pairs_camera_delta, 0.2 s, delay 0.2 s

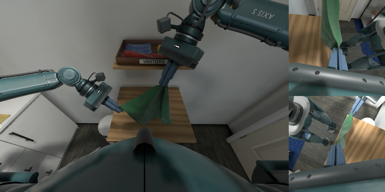R 65 -47 320, -35 80 49, -60 -59 54, 2. L -112 57 416, 72 60 36, -26 71 -65, 2. Base. Head 0 48. Camera 595, 0 -67 -74

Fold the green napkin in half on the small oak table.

R: position x=+26 y=+20 z=+14 rotation rx=+0.0 ry=+10.9 rz=+11.7 grip=+1 | L: position x=-4 y=-20 z=-23 rotation rx=+1.6 ry=-11.3 rz=+1.5 grip=+1 | base forward=+0 left=+0 turn_left=+0.0 | head pan=+0.1 tilt=-0.1
